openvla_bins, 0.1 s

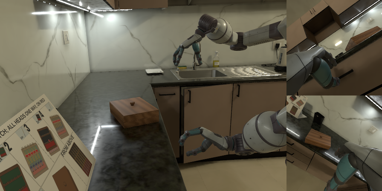R 268 -195 1427, 4 96 28, -100 5 -3, 119, tips 21 -14 152, 30 130 154, 6 130 154. L 194 233 1081, -85 52 11, 53 81 26, 44, tips 21 -26 153, 33 -90 154, 9 -91 154. Base. Camera 1284, -4 -96 -28

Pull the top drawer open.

128 128 128 128 128 128 255 128 128 128 128 128 128 128 128 128 126 129 129 128 128 128 95 128 128 128 128 128 128 128 128 128 128 128 128
